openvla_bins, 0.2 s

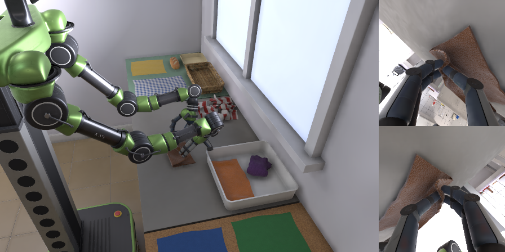R -27 130 1363, -68 68 27, -28 10 -95, 0, tips 0 -10 146, 12 7 148, -12 6 149. L -81 24 1505, -68 68 28, 66 73 -16, 0, tips 0 10 146, 12 -5 148, -12 -6 147. Base. Camera 975, -1 -80 -60

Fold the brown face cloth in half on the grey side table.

128 128 128 127 127 129 0 128 128 128 128 128 128 128 128 128 128 128 128 128 128 128 0 128 128 128 128 128 128 128 128 128 128 128 128
